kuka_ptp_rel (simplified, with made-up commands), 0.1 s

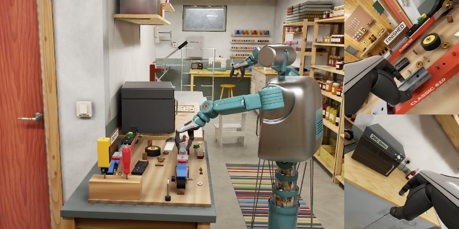R joints 122 76 -78 119 89 -77 31, 459 -308 1217, 17 5 -98, 95 26 18, 21, tips 15 22 125, 15 72 126, 6 44 74. L joints 75 118 -82 123 58 -43 54, 340 574 992, 7 4 -100, -86 -50 -9, 14, tips 15 -25 124, 15 -64 125, 6 -45 63. Torso joints 305. Base. Camera -486 1968 1495, 52 -83 -21, -84 -54 1

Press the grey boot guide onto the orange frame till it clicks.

R: GRIP(21.5)
L: PTP_REL {A1 0.00, A2 -0.07, A3 -0.52, A4 0.07, A5 -0.68, A6 0.30, A7 0.52}
L: GRIP(0.0)
